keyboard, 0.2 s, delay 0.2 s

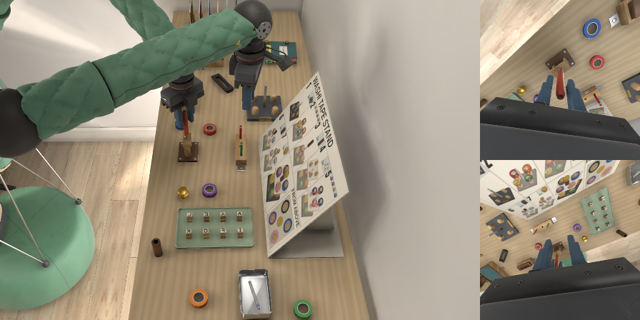R 33 680 827, 0 100 0, -21 0 -98, 30. L -140 839 926, 0 100 0, 74 0 68, 27. Camera 973, 1 73 68, 100 -2 0

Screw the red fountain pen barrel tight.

L> x27
